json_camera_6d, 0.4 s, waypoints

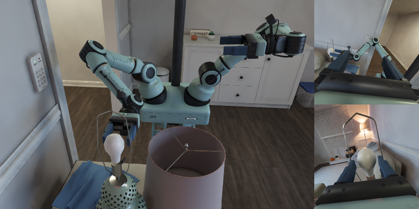R -124 108 724, -13 48 -87, -99 -6 11, 65. L 237 -206 814, -99 -1 13, 11 -55 83, 94. Camera 1511, 1 -87 -50
{"right": {"position": [-0.124, 0.108, 0.724], "rotation": [0.002, -0.875, -0.484, -0.992, -0.064, 0.112], "gripper": 0.065}, "left": {"position": [0.237, -0.206, 0.814], "rotation": [-0.064, -0.837, -0.544, 0.109, -0.547, 0.830], "gripper": 0.094}}

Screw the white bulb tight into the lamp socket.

{"right": {"position": [-0.132, 0.117, 0.715], "rotation": [0.011, -0.867, -0.499, -0.940, 0.161, -0.301], "gripper": 0.065}, "left": {"position": [0.237, -0.206, 0.814], "rotation": [-0.064, -0.837, -0.544, 0.109, -0.548, 0.830], "gripper": 0.094}}
